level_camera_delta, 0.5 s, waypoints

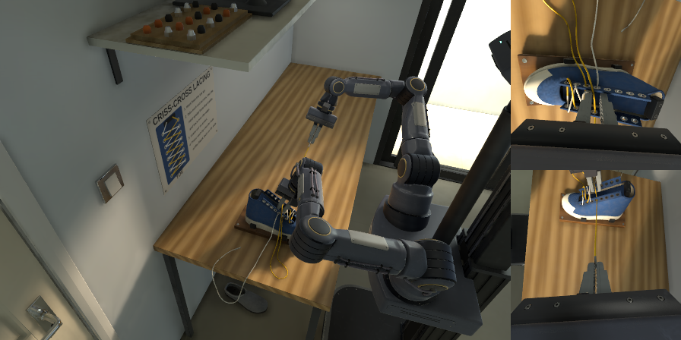R 226 775 1089, -35 87 -36, -93 -26 27, 2. L 103 908 847, -33 93 13, -87 -36 33, 13. Base. Camera 1047, 0 65 76, 100 0 0

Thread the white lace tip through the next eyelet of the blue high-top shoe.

R553418587526510470501 L500500500500500500499 B500500500
